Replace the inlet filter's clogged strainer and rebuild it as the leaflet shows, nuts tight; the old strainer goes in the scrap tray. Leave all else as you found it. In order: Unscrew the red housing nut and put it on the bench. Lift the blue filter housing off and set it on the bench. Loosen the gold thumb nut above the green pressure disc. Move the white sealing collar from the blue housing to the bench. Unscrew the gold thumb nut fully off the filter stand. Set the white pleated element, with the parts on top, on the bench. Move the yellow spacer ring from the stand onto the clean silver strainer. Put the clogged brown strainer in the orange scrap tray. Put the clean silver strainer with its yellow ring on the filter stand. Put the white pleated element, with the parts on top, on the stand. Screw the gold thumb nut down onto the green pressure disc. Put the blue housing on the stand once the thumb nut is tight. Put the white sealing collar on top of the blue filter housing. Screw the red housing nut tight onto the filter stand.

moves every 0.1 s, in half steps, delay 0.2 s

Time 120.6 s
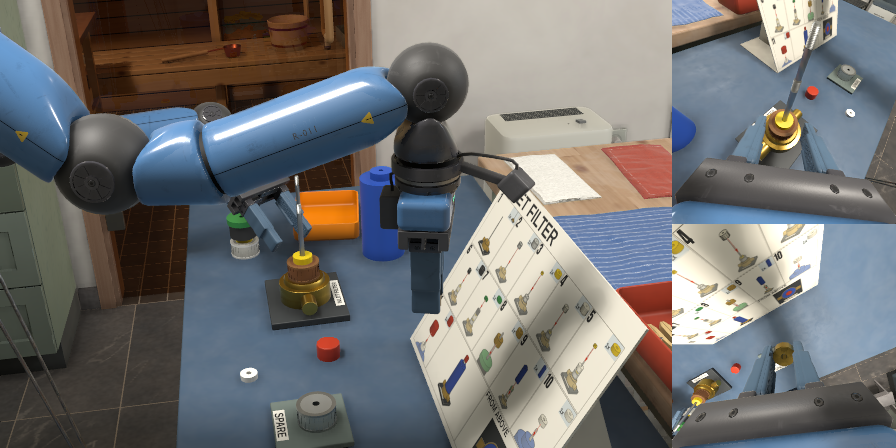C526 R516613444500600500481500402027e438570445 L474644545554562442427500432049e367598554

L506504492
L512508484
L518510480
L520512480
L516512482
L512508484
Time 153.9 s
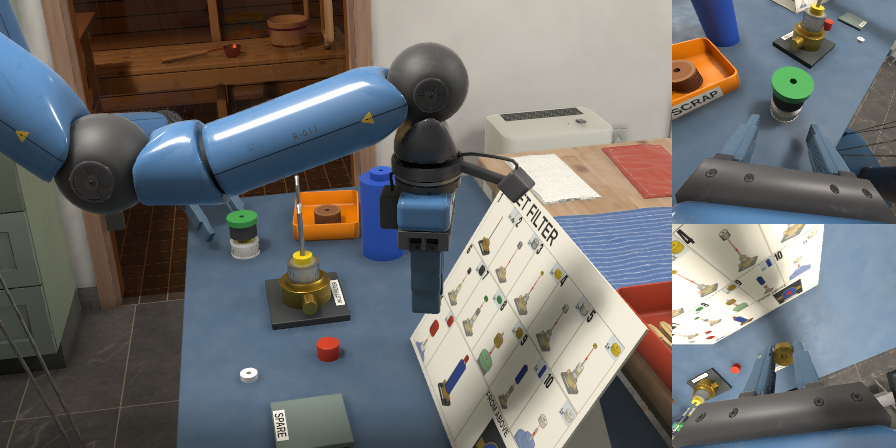C526 R516613444500600500481500402027e438570445 L442662595551562440424500435066e373597566

L518510478
L525512471
L527512469
L523512472
L516508480
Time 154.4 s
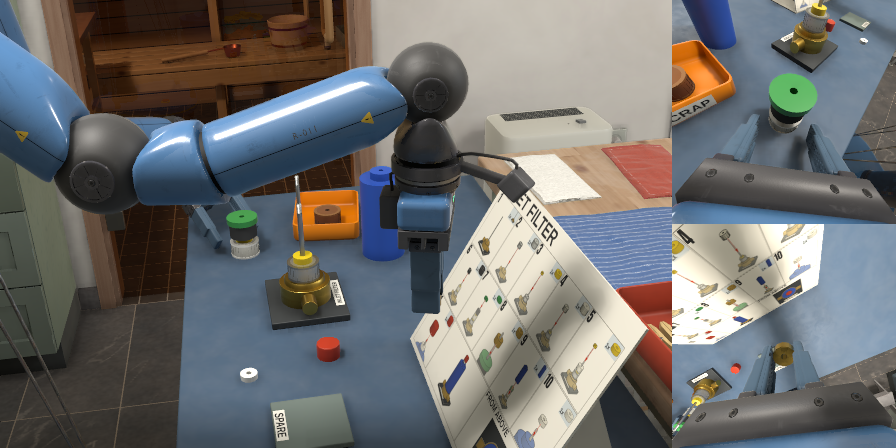C526 R516613444500600500481500402027e438570445 L446664591551562440424500435066e374597565

L508504490
hold
L500498500
L500498500500500500473
hold
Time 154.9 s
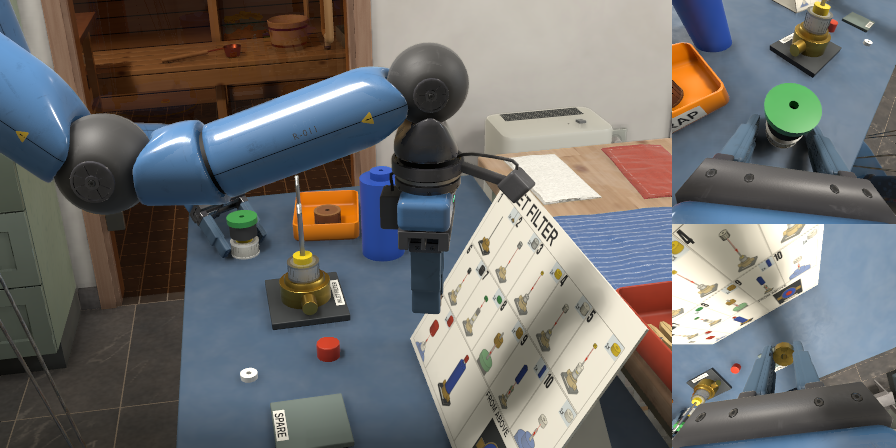C526 R516613444500600500481500402027e438570445 L450666587551562440424500435066e374597565

hold
L500500500
hold
hold
hold
hold
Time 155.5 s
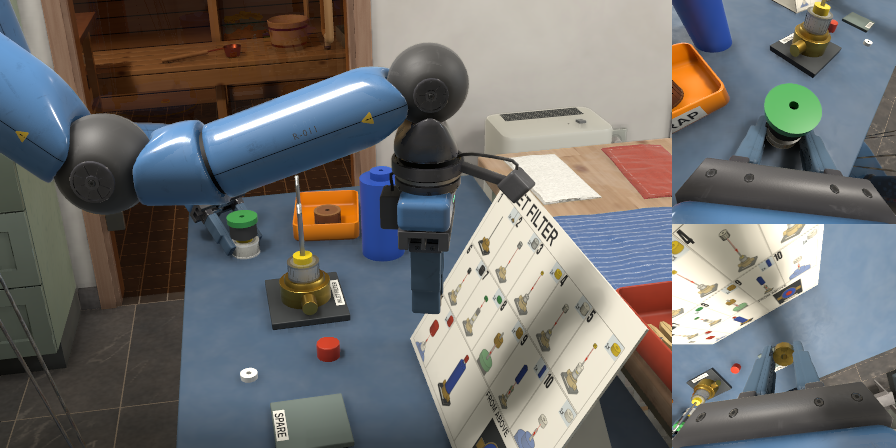C526 R516613444500600500481500402027e438570445 L450666586551562440424500435045e374597565

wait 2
L500486498
L502470496
L506452490
L512436484
L517430476
L521428472
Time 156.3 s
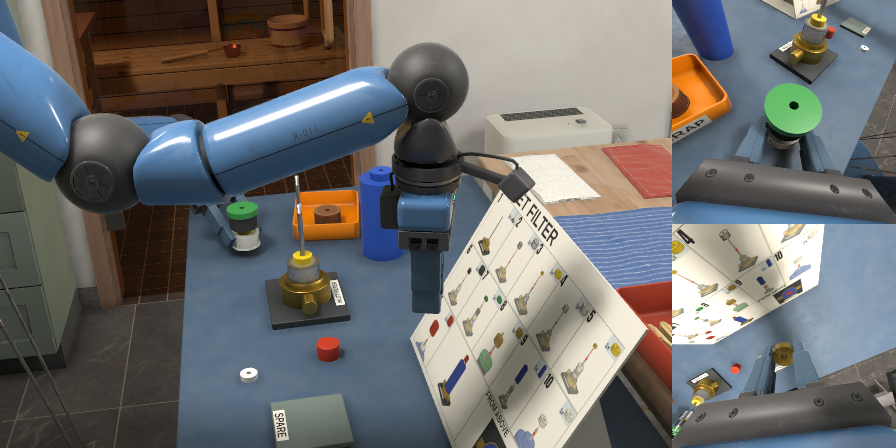C526 R516613444500600500481500402027e438570445 L451660586551562441424500435045e372598562

L521430470498500498500
L523430468
L523432466
L523432466
L525434463
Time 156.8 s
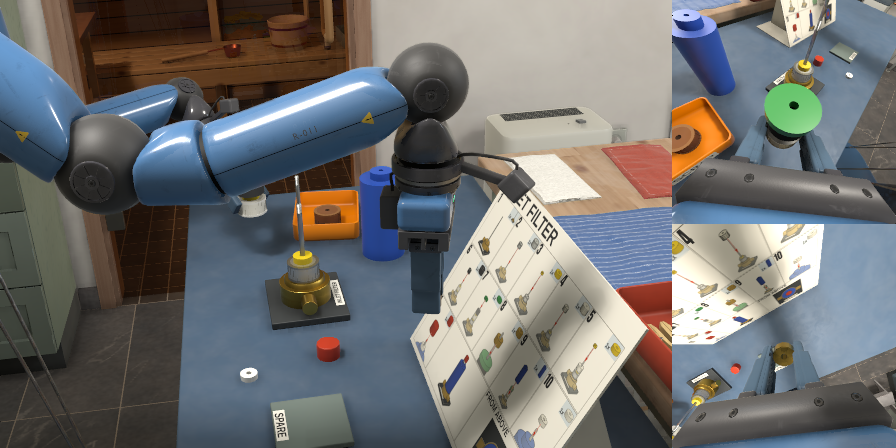C526 R516613444500600500481500402027e438570445 L456641578551562441424500435045e369598557

L525436461
L527438459
L527440455
L529442451500498500500
L531448447
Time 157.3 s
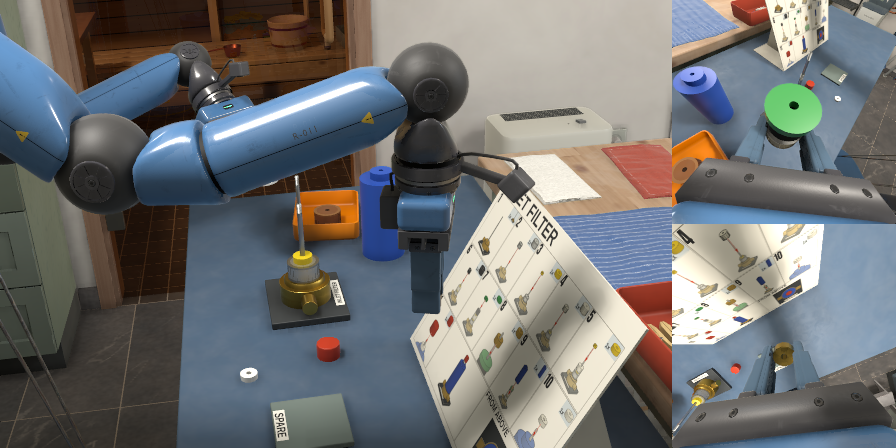C526 R516613444500600500481500402027e438570445 L463623568551562441424500435045e369598556

L533456439
L535466433498498498500
L533478437498496498500
L529492447
L521498462500498500500
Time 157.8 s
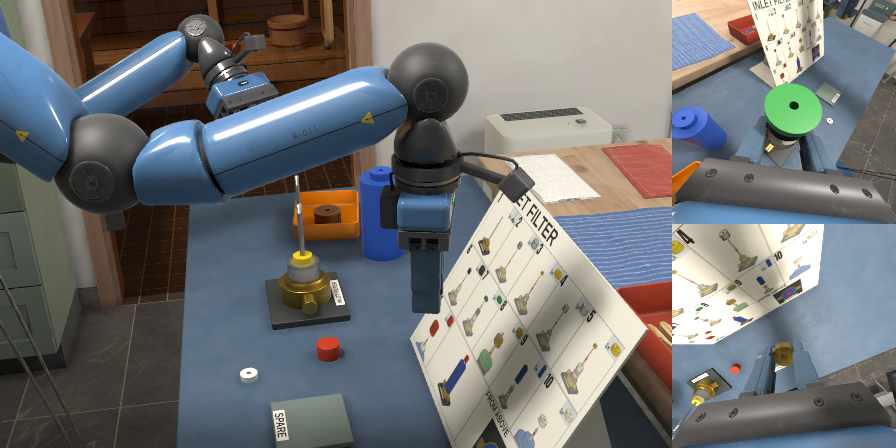C526 R516613444500600500481500402027e438570445 L472611552552562441425500434045e371598556

L513502476
L506502484
L504502490
hold
hold
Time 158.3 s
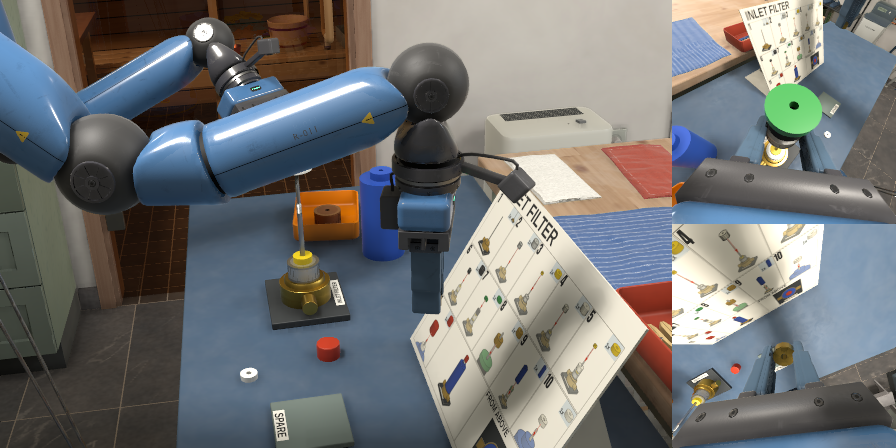C526 R516613444500600500481500402027e438570445 L477610542553562442426500432045e373598555

hold
L498504500
L498510500
L498512500
L498512500
L500516500
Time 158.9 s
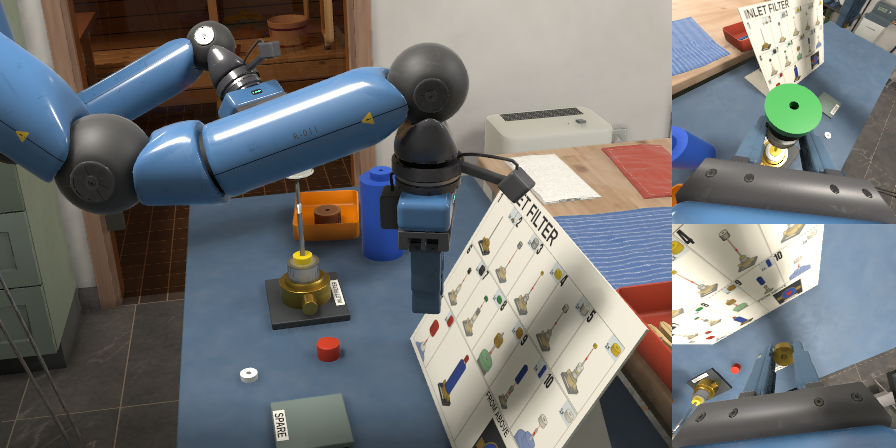C526 R516613444500600500481500402027e438570445 L478612541553562442426500432045e372598555

L500520500
L498520500
L498516500
hold
hold
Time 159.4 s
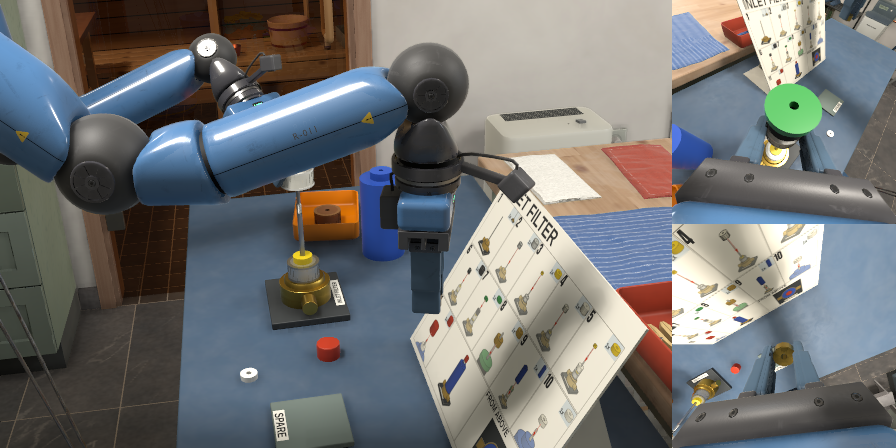C526 R516613444500600500481500402027e438570445 L478616541553562442426500432045e371598555

hold
L500512500
L500526500
L500530500
L500526502
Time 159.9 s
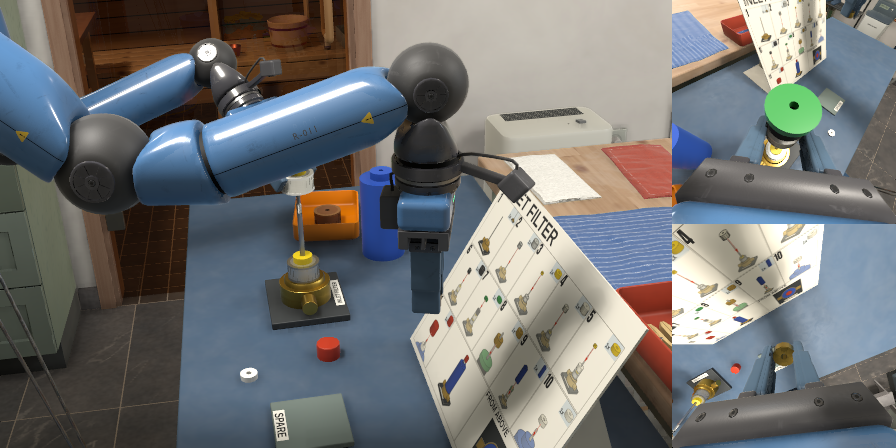C526 R516613444500600500481500402027e438570445 L478619541553562442426500432045e371598555

L498524502
L498524500500498500500
L500522500
L500518500
hold
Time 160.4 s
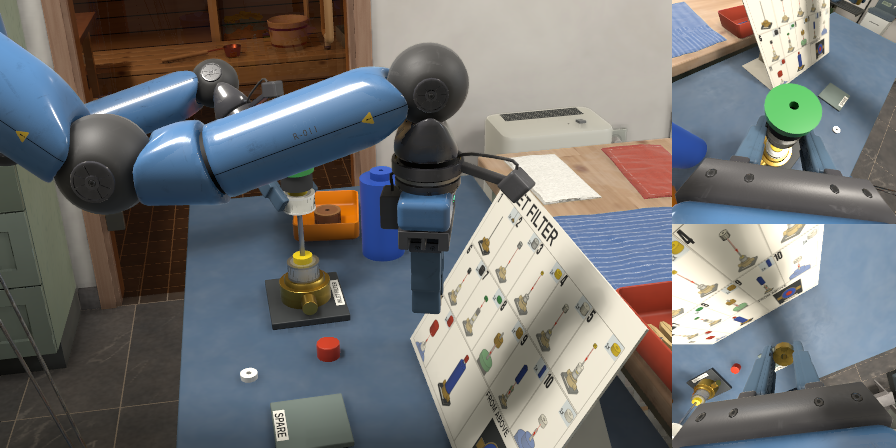C526 R516613444500600500481500402027e438570445 L478626541553562442427500432045e369598554

L498502500
hold
hold
L500512500
L500524500
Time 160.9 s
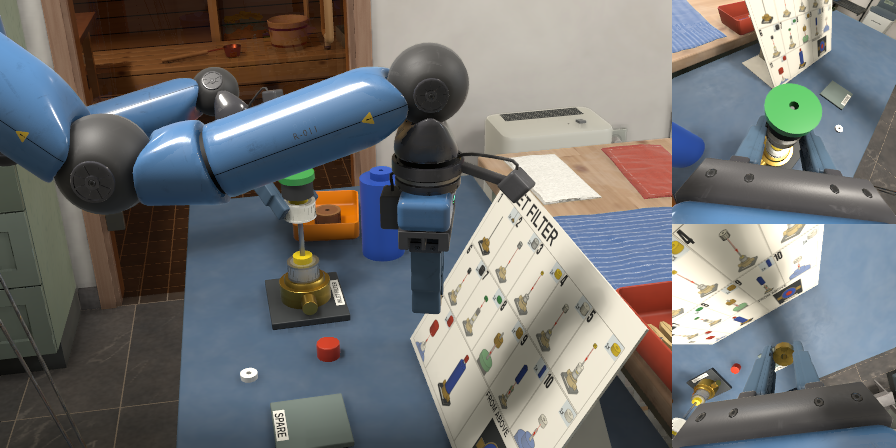C526 R516613444500600500481500402027e438570445 L478629541554562443427500432045e369598554

L500532500
L498536500
L498536500
L500534500
L500534500
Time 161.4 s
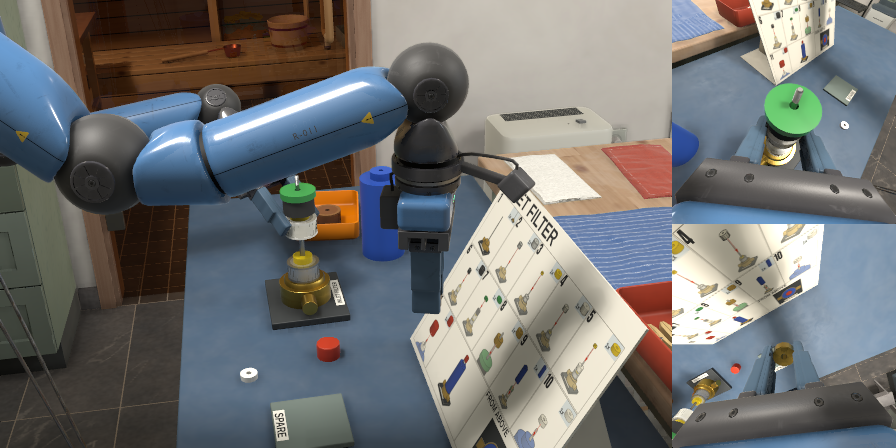C526 R516613444500600500481500402027e438570445 L478637541554562443427500432045e369598554

L500532500
L498522500
L498512500
L500506500
hold
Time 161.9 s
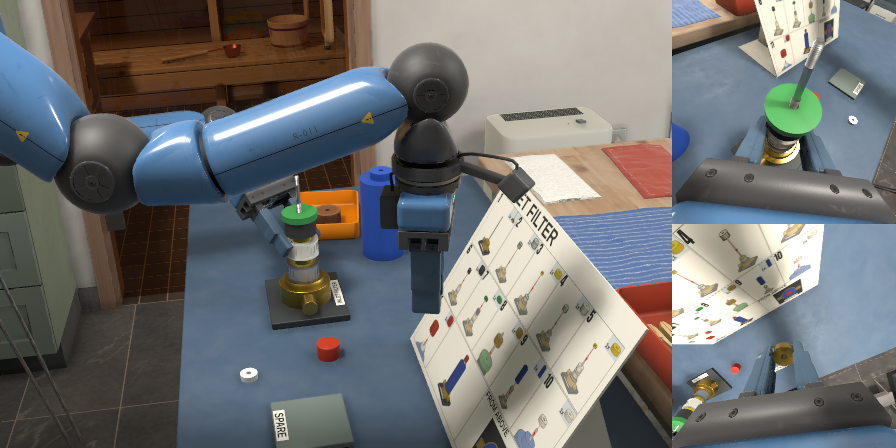C526 R516613444500600500481500402027e438570445 L478645541554562443427500432045e369598554

hold
hold
R496500516500498500500 L500502500500500500517
R489502536500494500500
R481502562500488500500
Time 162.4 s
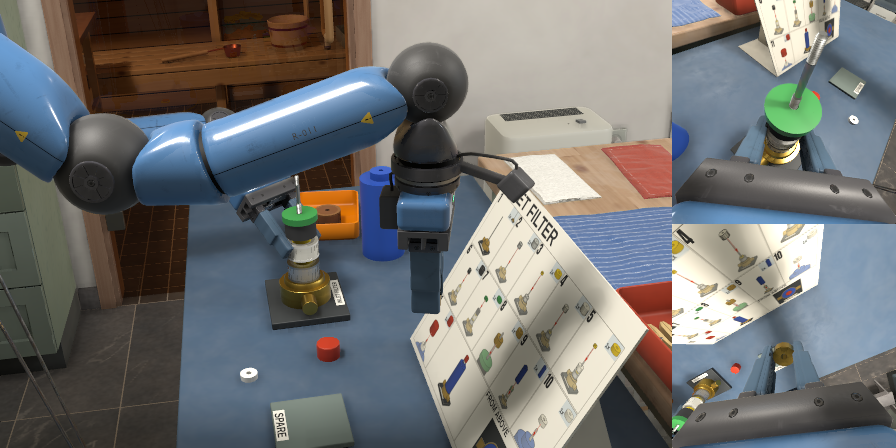C526 R516613444500600500481500402027e438570445 L478645541554562443427500432045e370598554

R476502584500482500500
R472502595500480500500
R470502599500480500500 L496496504
R468500601500480500500 L488492514
R466498599500478500500 L477488526500500500532
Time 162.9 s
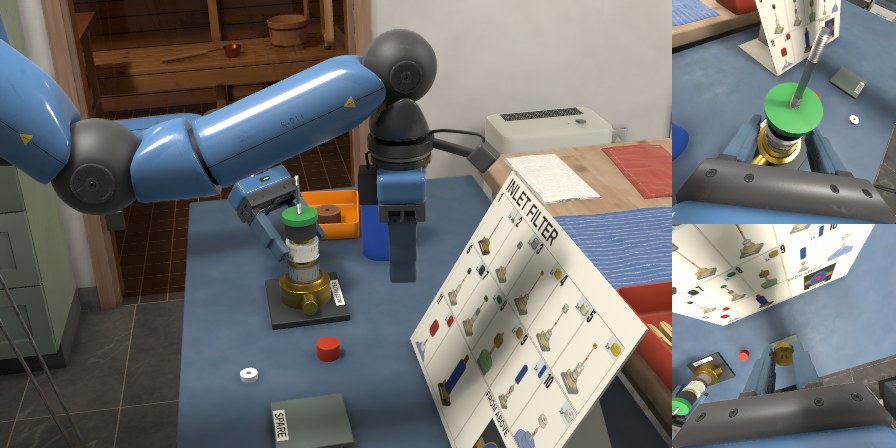C526 R510614464500600500495500400027e433574453 L478646541554562443427500432062e370598554

R464498599502478500500 L469480539
R464496599502478500500 L471474551500502500500
R464494599500478500500 L495466566
R464496597500478500500 L522462576
R462496597500478500500 L546460579
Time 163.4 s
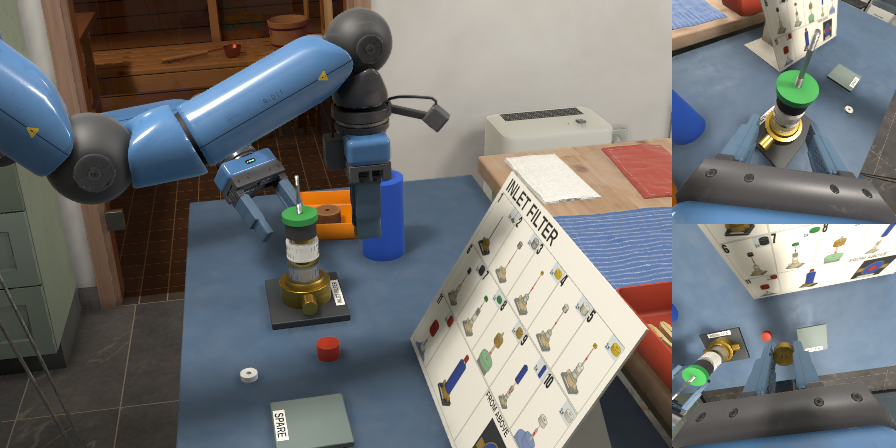C526 R500614492500600500516500401027e428576465 L472640551553562442426500432072e366598554

R460496595500478502500 L560462575500502500500
R458496595502480502500 L569464569
R456496593502480500500 L575468564
R452496591500478500500 L579472558
R454498587500480500500 L579476550
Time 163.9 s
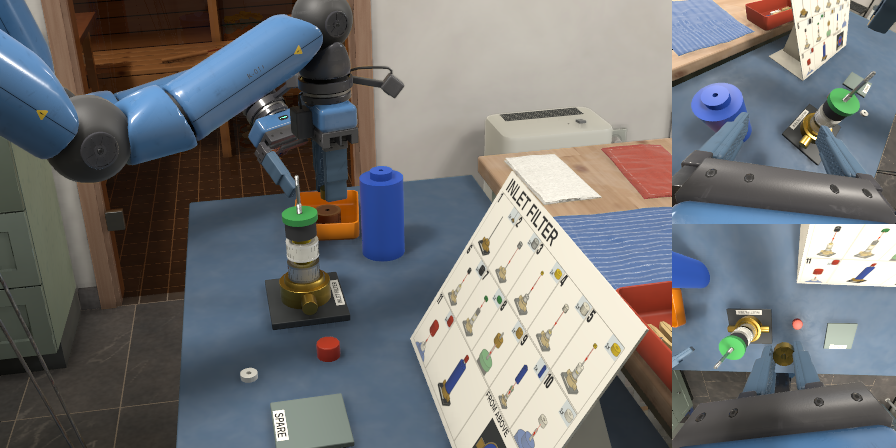C526 R489613518500600500536500407027e424575477 L486630572553561441426500433094e384596564

R462498571502484500500 L569484535
R471498553502488500500 L556492523
R479500536500492500500 L540496513
R486498522500494500500 L526498507500500500500
R492498512 L514498502
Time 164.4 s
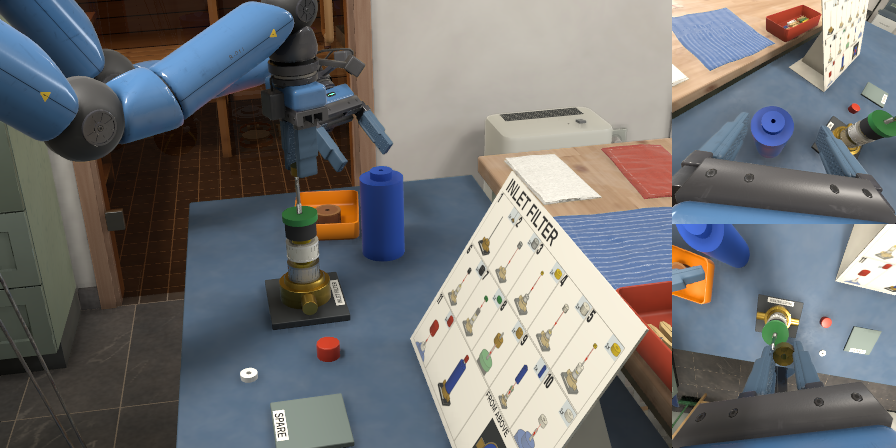C526 R479613538500600500550500413027e420573487 L505626582553561441426500433094e404586576

R494498508 L508498502
L504500500
R500498502
hold
hold
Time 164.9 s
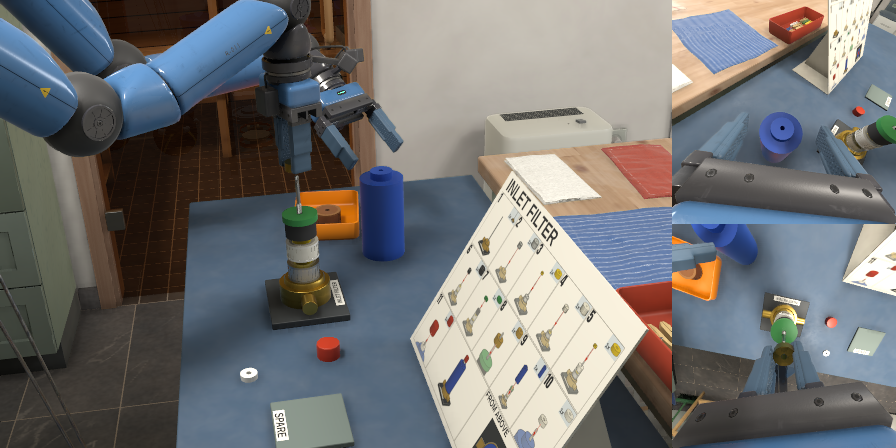C526 R477612541500600500552500414027e420572489 L508626583553561441425500433094e408583578

hold
hold
R498500498
hold
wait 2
R500504500
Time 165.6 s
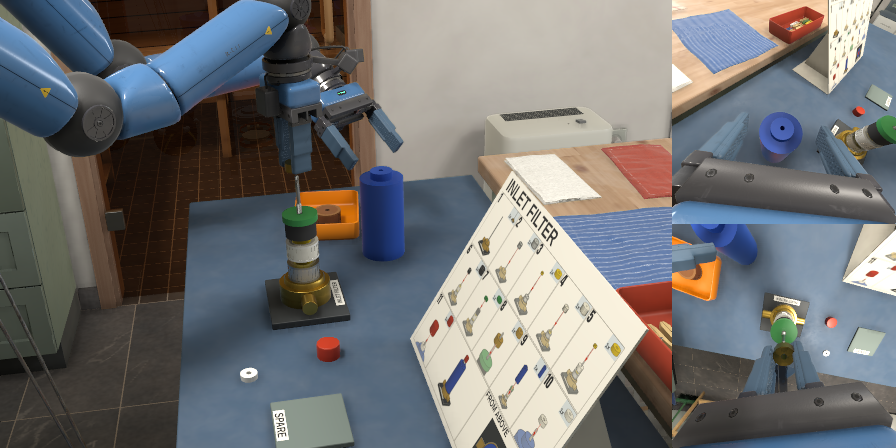C526 R477613541500600500551500414027e420572489 L508626583553561441426500433094e408583578

R500510502
R500512500
R500514500
R500518500
R498520500
R498518500
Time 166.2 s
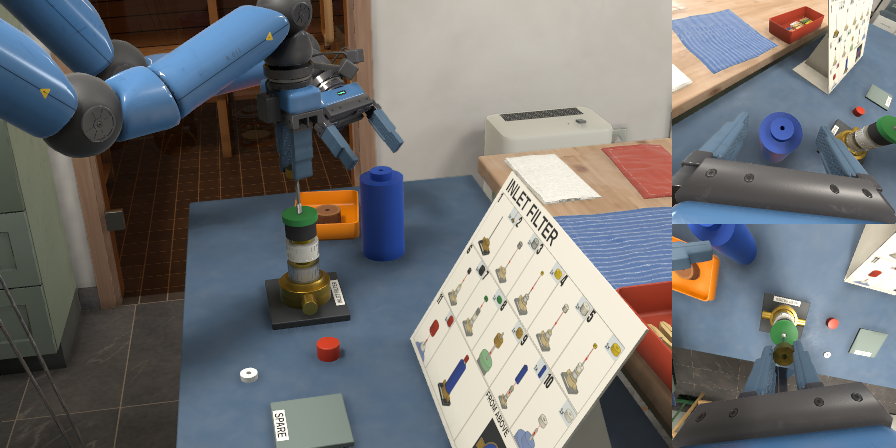C526 R478615541500600500551500414027e419572489 L508626583553561441426500433094e408583578

R500516500
hold
hold
hold
R500512500
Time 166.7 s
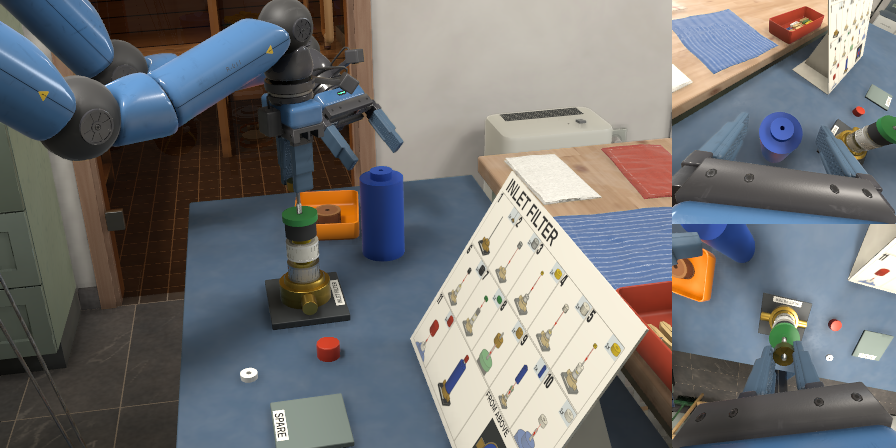C526 R477620541500600500551500414027e419573488 L508626583553561441426500433094e408583578

R500524500
R498528498
R498526498
R500524500
R500520500
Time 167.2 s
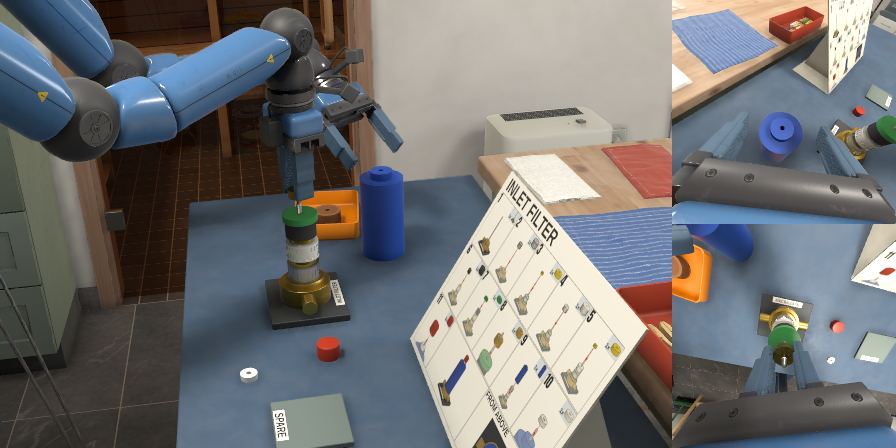C526 R478624541500600500551500414027e419573488 L508626583553561441426500433094e408583578

R498516500
R498510500
hold
R500502498
hold
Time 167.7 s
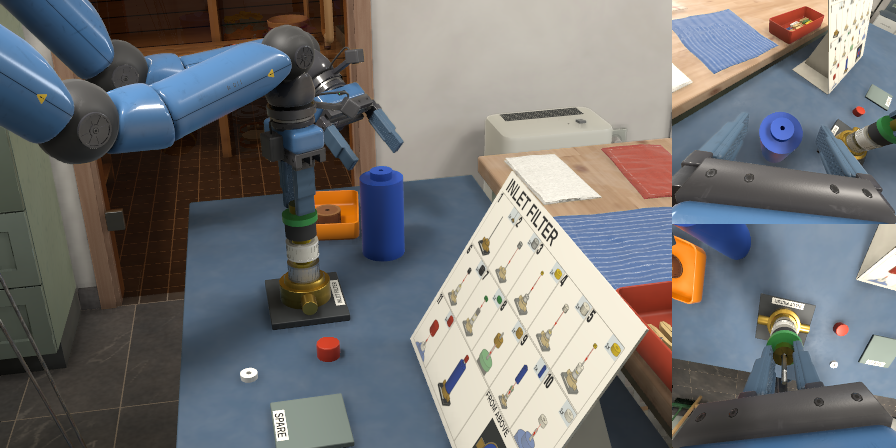C526 R478629541500600500551500414027e418573488 L508626583553561441426500433094e408583578

hold
R498502498500504500500 L504514494
R498502500500514500500 L508530490
R498502500500552500500 L510540488
R498502498500590500500 L510544488
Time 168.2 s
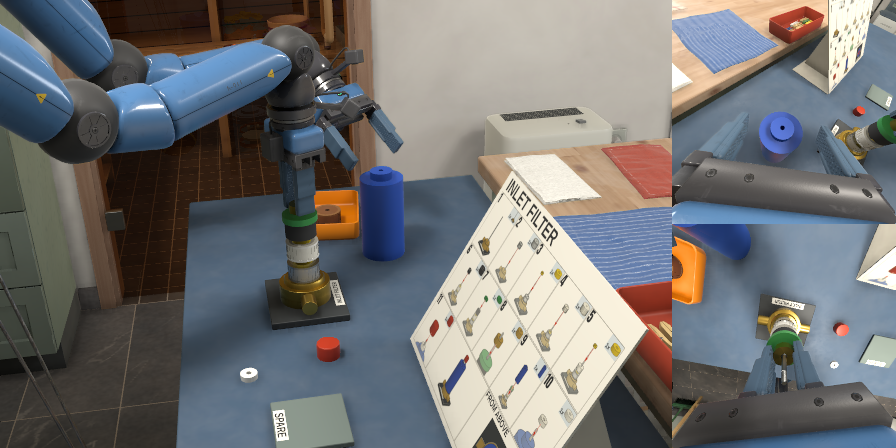C526 R478629541500600500551500414027e418573487 L508627583553561441426500433094e408583578

R500502498500608500500 L508538490
R498502500500612500500 L506528492502500500473
R498502500500612500500 L504516496
R498502500500612500500 L502504498500500500500
R500502500500612500500
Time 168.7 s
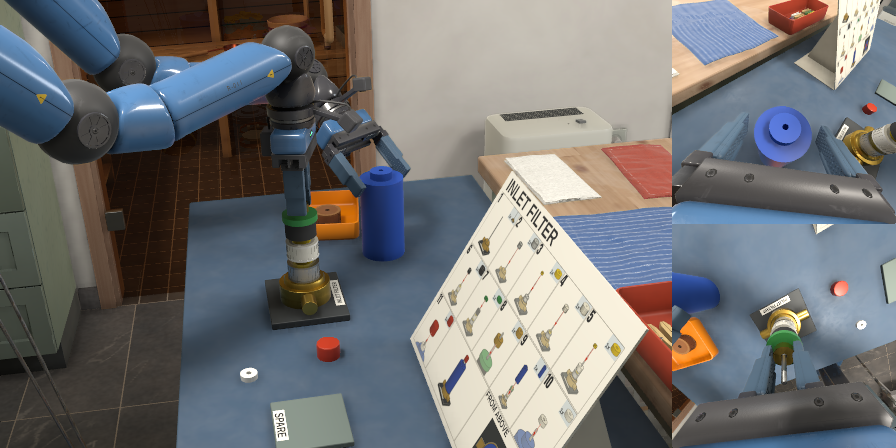C526 R478629541500600500475500403027e418574487 L511638580553562441425500433094e412581578

R500502500500612500500
R500502500500612500500
R500502500500612500500
R500502500500612500500
R500502500500612500500
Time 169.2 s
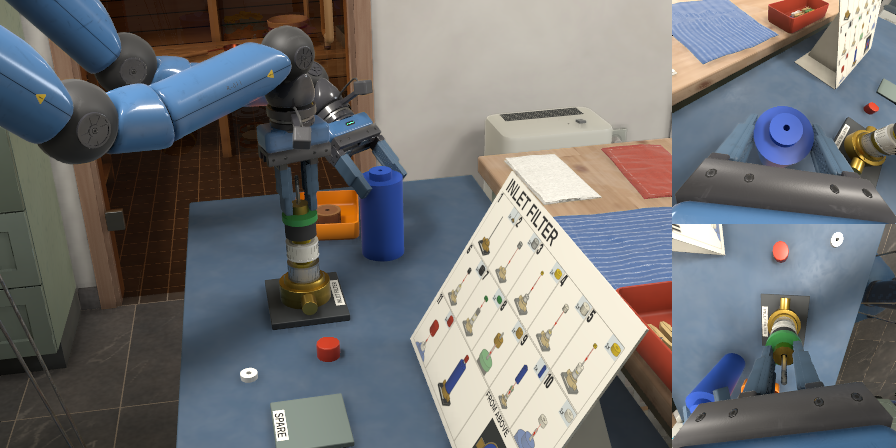C526 R478629541500600500404500473027e418573487 L511638579553562441425500433072e412581578

R500502500500612500500
R500502500500612500500
R500502500500612500500
R502502500500610500500
R502502500500612500500
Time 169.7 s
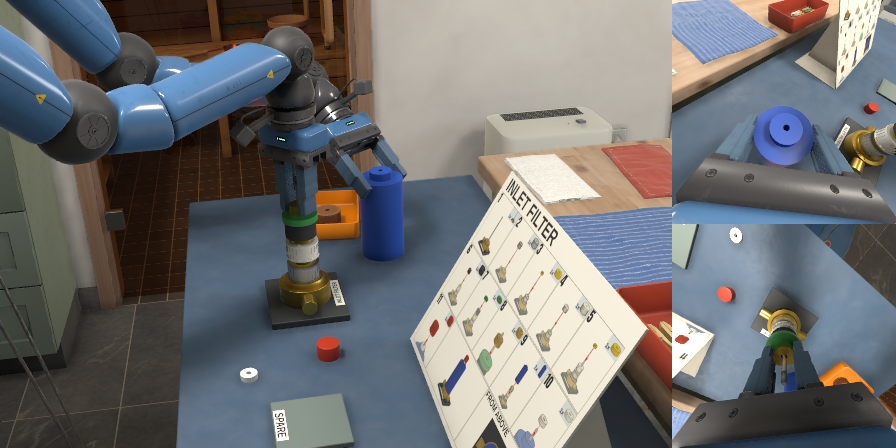C526 R477629541500600500429500570027e418574487 L511638580553561441425500433072e412581578

R502502500500612500500
R502502500500612500500
R502502500500612500500
R502502500500612500500
R502502500500612500500
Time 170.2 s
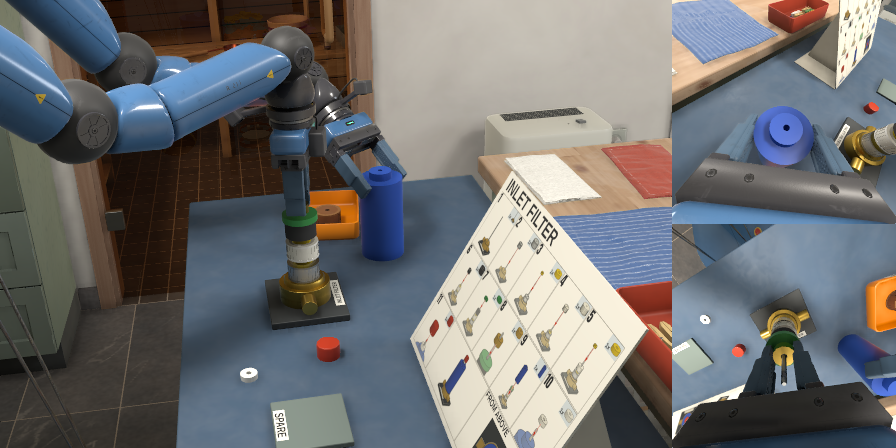C526 R477629541500600500524500597027e418573487 L511638580553562441425500433072e412581578

R502502498500612500500
R500502498500612500500
R500502498500612500500
R500502498500612500500
R500502498500612500500 L500500500
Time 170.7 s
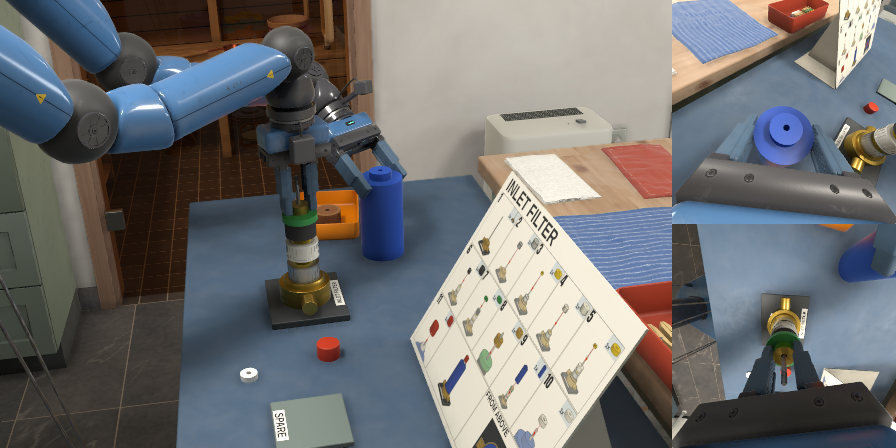C526 R477629541500600500596500528027e418574487 L511638580552562441425500433072e412581578

R500502498500606500500
R500502498500566500500
R500502498500524500500
hold
hold
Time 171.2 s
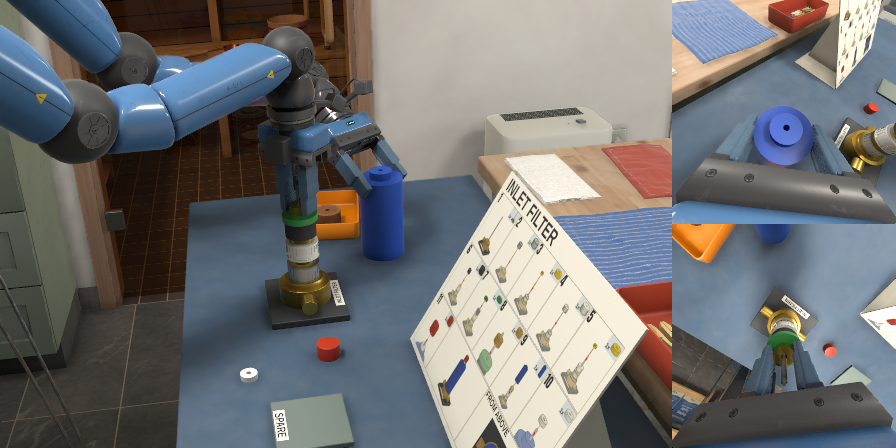C526 R478629541500600500581500442027e418573488 L511638580552562441425500433072e412581578

R500502498500496500510
R500502498500484500509
R500502498500448500500
R500502498500410500500
R500502498500392500500
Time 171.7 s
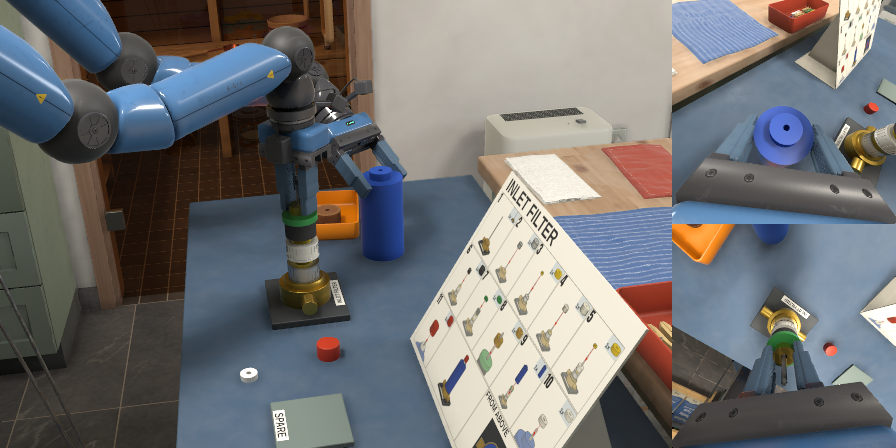C526 R478629541500600500583500444027e418573488 L511638580552561441425500433072e412581578

R500500500500388500500
R500500500500390500500
R500500500500390500500
R500498500500390500500
R500498500500390500500
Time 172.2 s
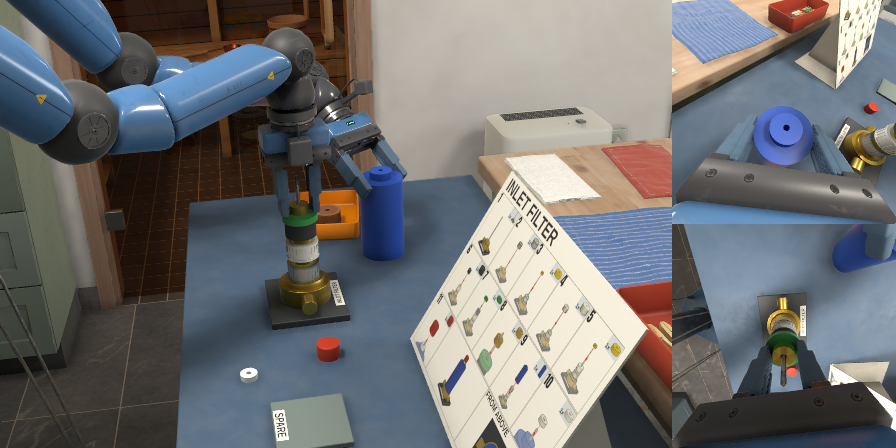C526 R478630541500600500593500536036e418574487 L511638580552562441425500433072e412581578

R500500500500390500500
R500500500500388500500
R498500500500388500500
R498500500500390500500
R500500500500390500500
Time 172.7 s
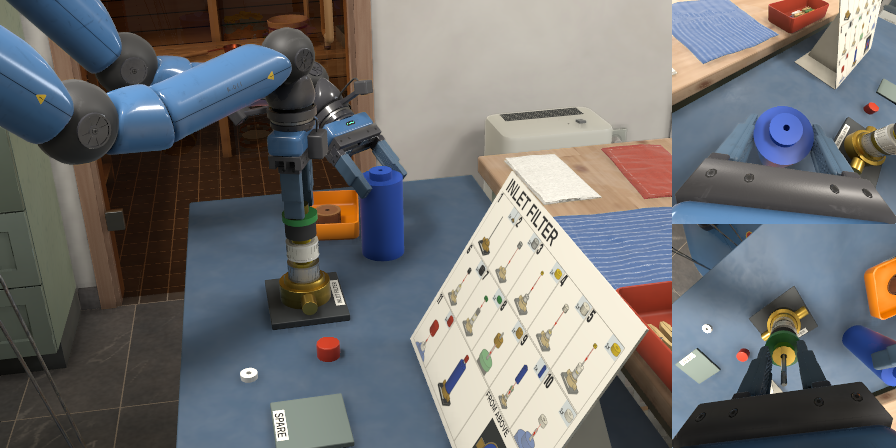C526 R478630541500600500516500599036e418574487 L511638580552562441425500433072e412581578

R500498500500390500500
R500498500500390500500
R500500500500390500500
R500500500500390500500
R500500500500390500500
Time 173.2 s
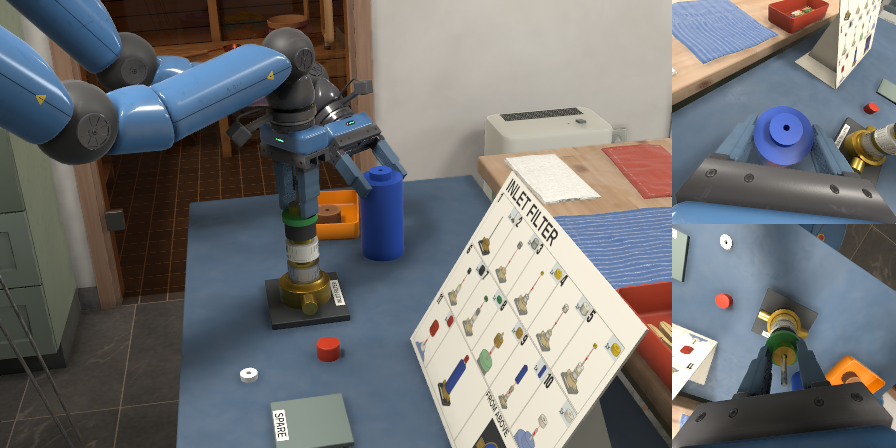C526 R477630541500600500422500563036e418574487 L511638580552562441425500433072e412581578

R500500500500390500500
R500500500500390500500
R500498498500388500500
R500498498500388498500
R500500500500390498500
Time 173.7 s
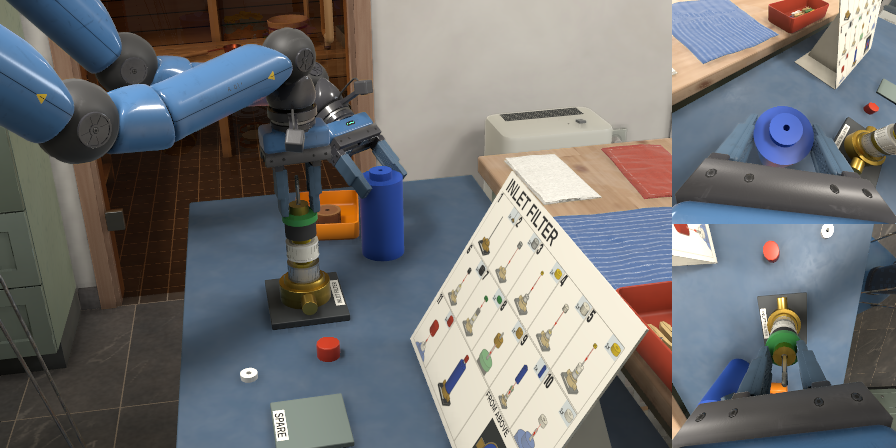C526 R478630541500600500406500465036e418573488 L511638580552562441425500433072e412581578

R498500500500390500500
R500500500500390500500
R500500500500390500500
R500500500500390500500
R500498500500398500483
